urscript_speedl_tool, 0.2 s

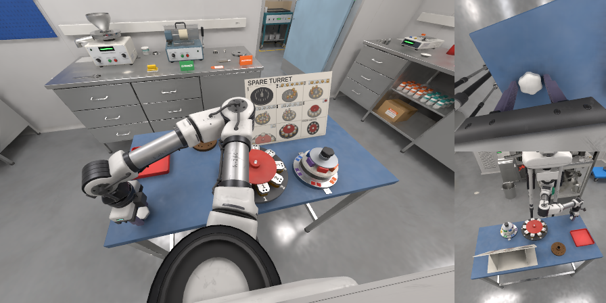R -291 530 186, 0 100 -1, -14 1 99, 54. Base. Head -9 49. Camera 550, 0 75 66, 100 0 0

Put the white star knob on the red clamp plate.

speedl(in_tool([0.000, 0.000, 0.009, 0.00, 0.00, 0.00]), a=5)
rq_move(185)
set_base([0.000, 0.000, 0.00])
set_head([0.00, 0.00])
